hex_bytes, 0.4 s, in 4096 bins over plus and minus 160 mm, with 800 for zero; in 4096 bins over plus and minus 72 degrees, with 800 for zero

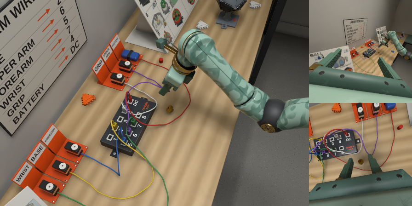R 11 709 570, -37 92 15, 40 1 92, 44. L -82 422 -36, -32 24 92, 94 18 29, 110. Base. Camera 826, -3 82 58, 100 4 0

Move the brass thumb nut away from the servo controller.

72A7A892A7E663F81498D800800800800800800000800800800
